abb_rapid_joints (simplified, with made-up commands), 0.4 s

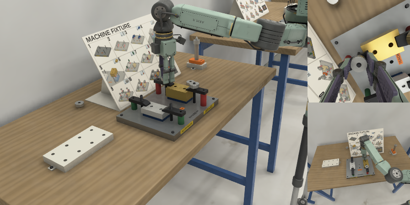R joints -93 103 80 71 81 103 137, 558 506 102, 0 0 -100, -90 44 0, 34. Torso joints 608. Base. Camera -125 1436 581, 56 -69 -45, -80 -60 -6
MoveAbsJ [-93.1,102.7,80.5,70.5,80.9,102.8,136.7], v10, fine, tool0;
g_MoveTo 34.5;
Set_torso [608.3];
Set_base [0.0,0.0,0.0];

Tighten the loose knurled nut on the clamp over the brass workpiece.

MoveAbsJ [-92.9,102.2,79.9,70.5,81.7,103.5,156.7], v10, fine, tool0;
g_MoveTo 0.0;
Set_base [0.0,0.2,0.0];
